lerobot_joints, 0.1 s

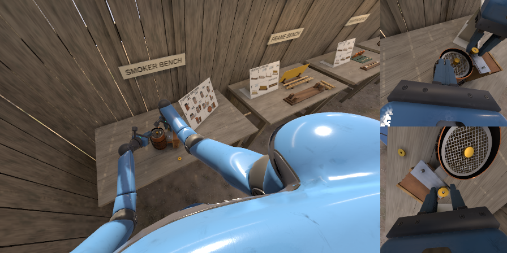R joints -8 42 53 0 -95 61, 662 -128 170, 0 0 -100, 80 60 0, 33. L joints -10 15 81 40 -47 133, 663 11 188, 64 -58 -50, -67 -74 0, 3. Torso joints 835. Base. Head -25 52. Camera 98 -32 904, 56 -26 -79, -42 -91 0
{"right_j1.pos": -8.5, "right_j2.pos": 41.6, "right_j3.pos": 53.5, "right_j4.pos": 0.1, "right_j5.pos": -94.9, "right_j6.pos": 61.5, "right_grip.pos": 35, "left_j1.pos": -9.5, "left_j2.pos": 14.6, "left_j3.pos": 80.6, "left_j4.pos": 39.9, "left_j5.pos": -47.2, "left_j6.pos": 132.5, "left_grip.pos": 3, "t1.pos": 834.8, "forward.pos": 0.0, "left.pos": 0.0, "turn_left.pos": 0.0, "pan.pos": -25.1, "tilt.pos": 52.2}

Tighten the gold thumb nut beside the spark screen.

{"right_j1.pos": -8.4, "right_j2.pos": 41.8, "right_j3.pos": 53.1, "right_j4.pos": 0.2, "right_j5.pos": -94.8, "right_j6.pos": 34.9, "right_grip.pos": 35, "left_j1.pos": -9.5, "left_j2.pos": 14.7, "left_j3.pos": 80.3, "left_j4.pos": 39.8, "left_j5.pos": -47.3, "left_j6.pos": 132.5, "left_grip.pos": 7, "t1.pos": 834.7, "forward.pos": -0.1, "left.pos": -0.1, "turn_left.pos": 0.0, "pan.pos": -25.0, "tilt.pos": 52.2}
